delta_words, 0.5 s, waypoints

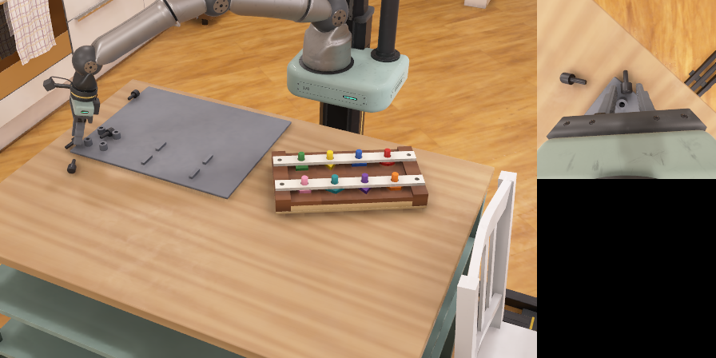R -529 1064 1613, -27 96 -8, -32 -1 95, 34. Camera 1098, -1 60 80, 100 1 0

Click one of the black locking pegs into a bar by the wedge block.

R right 0 tipaway 0 close 34
